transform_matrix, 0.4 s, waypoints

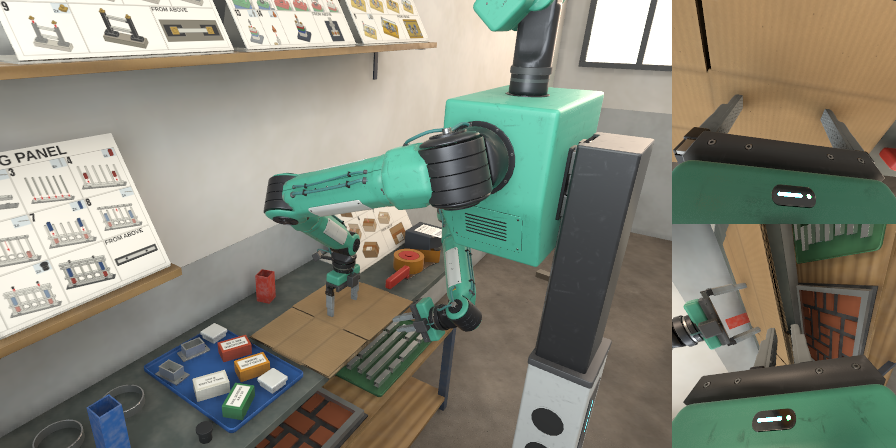R 322 -37 829, 87 4 -50, -50 -2 -87, 20. L 516 -20 825, 1 1 -100, 3 -100 -1, 110. Base. Camera -259 976 1619, 58 -72 -39, -78 -63 1
right matrix: 0.048 -0.499 0.865 0.322 -0.999 -0.019 0.044 -0.037 -0.006 -0.866 -0.499 0.829; gripper: 0.020
left matrix: 0.999 0.032 0.005 0.516 0.032 -0.999 0.007 -0.020 0.005 -0.007 -1.000 0.825; gripper: 0.110
base: 0.000 0.000 0.000

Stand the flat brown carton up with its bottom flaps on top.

right matrix: 0.037 -0.502 0.864 0.326 -0.999 -0.009 0.038 -0.038 -0.012 -0.865 -0.502 0.828
left matrix: 0.999 0.033 0.004 0.509 0.033 -0.999 0.000 -0.018 0.004 0.000 -1.000 0.821
